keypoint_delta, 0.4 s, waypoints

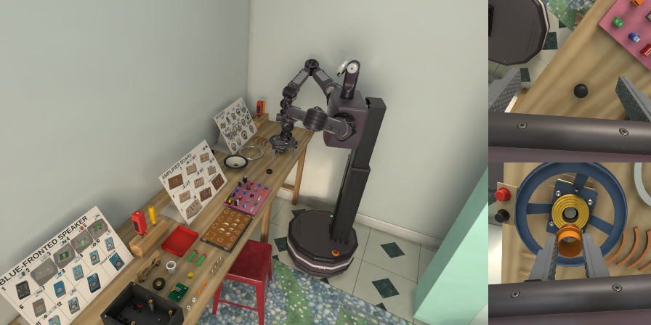R 299 995 1852, 0 100 0, -99 0 12, 27. L 254 954 1459, 0 100 0, -99 0 -11, 110. Base. Camera 1964, 2 57 82, 100 -3 0

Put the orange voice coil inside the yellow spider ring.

R497550499489500502512500499 L500500500
